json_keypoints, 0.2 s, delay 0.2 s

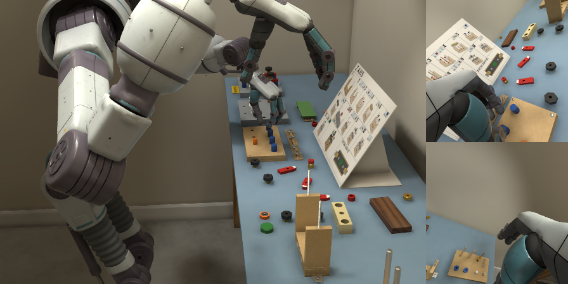R 470 -601 1352, 1 1 -100, 96 -26 1, 119, tips 21 -14 152, 30 130 154, 6 130 155. L 520 219 917, 1 3 -100, -82 57 1, 22, tips 21 -37 153, 34 -79 154, 9 -79 154. Base. Camera 331 -1613 1696, 0 91 -42, 100 -2 -3
{"right": {"points": [468.1, -601.8, 1472.3, 402.5, -582.5, 1351.7, 536.6, -619.0, 1353.0], "thumb": [21.3, -13.6, 151.9], "index": [29.9, 129.6, 153.6], "middle": [5.8, 130.3, 154.5]}, "left": {"points": [518.6, 215.5, 1036.6, 502.8, 230.7, 916.7, 537.3, 206.8, 916.5], "thumb": [20.8, -36.6, 152.6], "index": [34.0, -79.2, 154.3], "middle": [9.4, -78.8, 154.0]}, "base": [0.0, 0.0, 0.000]}

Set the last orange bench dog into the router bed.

{"right": {"points": [468.5, -601.7, 1472.5, 402.7, -582.7, 1351.9, 536.8, -619.2, 1353.1], "thumb": [21.2, -13.5, 151.9], "index": [30.0, 129.5, 153.6], "middle": [5.7, 130.2, 154.5]}, "left": {"points": [481.6, 226.7, 1002.5, 465.5, 242.0, 882.7, 495.6, 212.7, 882.3], "thumb": [20.9, -36.4, 152.6], "middle": [9.4, -78.7, 154.0]}, "base": [-0.1, 0.2, 0.000]}
